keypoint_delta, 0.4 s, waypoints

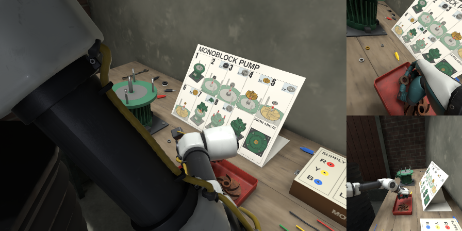R 84 560 542, -16 99 4, 27 0 96, 13, tips 17 27 107, 17 65 108, 7 45 63, -11 42 56, -22 42 51. Base. Camera 592, -1 57 82, 100 1 0

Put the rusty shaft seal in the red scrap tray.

R499530499503500513496500488t500506497i501490496m500500501r500500500l500500500 B500500500
